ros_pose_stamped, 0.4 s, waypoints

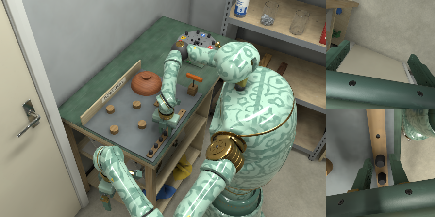R 374 7 39, 0 0 -100, -100 6 0, 32. L 422 420 169, -1 0 -100, -1 100 0, 110. Base. Camera 112 871 1178, 21 -65 -74, -94 -33 2
right_pose: {position: {x: 0.3744, y: 0.0070, z: 0.0389}, orientation: {x: 0.685, y: -0.728, z: 0.002, w: 0.001}}
right_gripper: {position: 0.0324}
left_pose: {position: {x: 0.4219, y: 0.4201, z: 0.1686}, orientation: {x: 0.005, y: -1.000, z: -0.001, w: 0.004}}
left_gripper: {position: 0.1100}
base: {forward: 0.0000, left: 0.0000, turn_left: 0.000}

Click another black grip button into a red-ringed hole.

right_pose: {position: {x: 0.3749, y: 0.0068, z: 0.0418}, orientation: {x: 0.685, y: -0.728, z: 0.005, w: 0.000}}
right_gripper: {position: 0.0004}
left_pose: {position: {x: 0.4219, y: 0.4200, z: 0.1685}, orientation: {x: 0.005, y: -1.000, z: -0.001, w: 0.004}}
